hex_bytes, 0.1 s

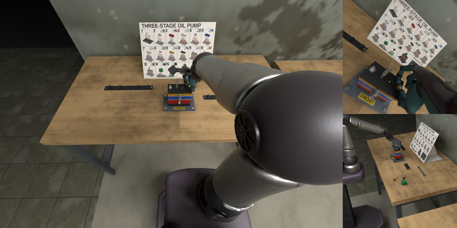R 89 476 492, 0 100 0, -2 0 100, 2, tips 8 34 106, 28 58 107, 7 45 69, -10 42 62, -22 40 56. Camera 594, 0 82 57, 100 0 0

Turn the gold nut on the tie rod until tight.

800800800800800800FFF81381E7F47E97E17F1800800800800800800800800800
